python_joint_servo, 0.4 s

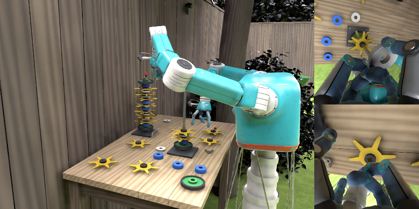R joints 92 54 -84 131 -93 66 53, 338 -104 103, 0 20 -98, -74 -66 -14, 32, tips 0 -63 123, -11 0 104, 0 -18 79, -62 0 123. L joints 100 60 -52 88 -67 100 24, 485 181 378, 6 -33 -94, 82 -53 24, 7, tips 0 38 123, -11 0 103, 0 17 79, -39 0 124. Torso joints 307. Base. Camera 24 1330 543, 37 -90 -22, -92 -39 1
right.servo_j([1.601, 0.945, -1.469, 2.279, -1.616, 1.150, 0.931])
right.gripper.move(0.032)
right.move_thumb(0.000, -0.063, 0.123)
right.move_index(-0.011, 0.000, 0.104)
right.move_middle(0.000, -0.018, 0.079)
right.move_ring(-0.062, 0.000, 0.123)
left.servo_j([1.751, 1.049, -0.907, 1.535, -1.166, 1.740, 0.425])
left.gripper.move(0.007)
left.move_thumb(0.000, 0.038, 0.123)
left.move_index(-0.011, 0.000, 0.103)
left.move_middle(0.000, 0.017, 0.079)
left.move_ring(-0.039, 0.000, 0.124)
torso.move(0.307)
base.move(0.000, 0.000, 0.000)

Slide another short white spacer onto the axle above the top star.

right.servo_j([1.527, 1.005, -1.515, 2.396, -1.703, 1.122, 0.803])
right.move_index(-0.012, 0.000, 0.103)
right.move_middle(0.000, -0.017, 0.079)
right.move_ring(-0.061, 0.000, 0.123)
left.servo_j([1.814, 1.012, -0.829, 1.679, -1.021, 1.777, 0.455])
left.gripper.move(0.000)
left.move_thumb(0.000, 0.029, 0.121)
left.move_ring(-0.029, 0.000, 0.121)
